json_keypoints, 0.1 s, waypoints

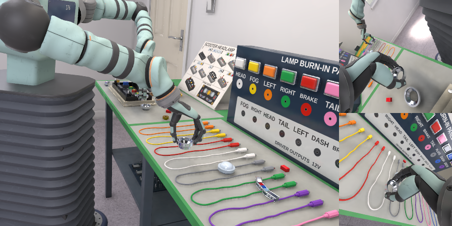R 559 -247 76, 1 0 -100, 97 25 1, 38, tips 13 15 104, 18 64 105, 3 66 105. L 352 150 76, 0 0 -100, -27 96 0, 38, tips 12 -14 104, 18 -64 105, 3 -66 105. Base. Camera 591 -965 381, -10 94 -31, 99 13 7
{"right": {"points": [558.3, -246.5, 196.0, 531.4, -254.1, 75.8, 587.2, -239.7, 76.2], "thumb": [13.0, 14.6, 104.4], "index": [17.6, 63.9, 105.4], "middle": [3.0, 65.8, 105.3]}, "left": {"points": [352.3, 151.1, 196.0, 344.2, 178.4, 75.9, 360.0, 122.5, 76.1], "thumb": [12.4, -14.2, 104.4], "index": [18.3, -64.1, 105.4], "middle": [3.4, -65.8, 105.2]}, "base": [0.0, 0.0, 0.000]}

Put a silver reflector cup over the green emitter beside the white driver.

{"right": {"points": [509.6, -175.1, 204.1, 489.5, -184.1, 84.1, 529.8, -167.8, 84.0], "thumb": [14.0, 32.0, 101.5], "index": [17.0, 52.0, 103.3], "middle": [3.4, 59.1, 104.0]}, "left": {"points": [381.3, 158.6, 211.6, 371.6, 177.6, 91.6, 392.5, 139.1, 91.7], "thumb": [13.7, -31.7, 101.1], "index": [17.1, -53.3, 103.1], "middle": [3.7, -59.0, 103.9]}, "base": [0.0, -0.1, 0.000]}
